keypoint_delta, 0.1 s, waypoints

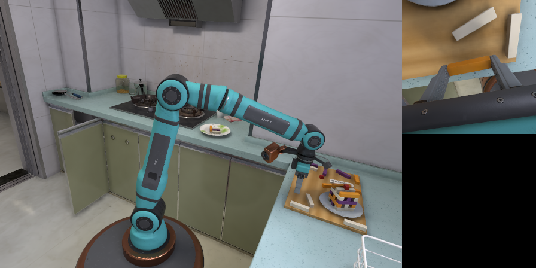R 444 586 874, 0 100 0, -42 0 -91, 69. Base. Camera 1030, 2 39 92, 100 -6 0

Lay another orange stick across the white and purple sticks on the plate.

R485487525498500495502500503 B500500500
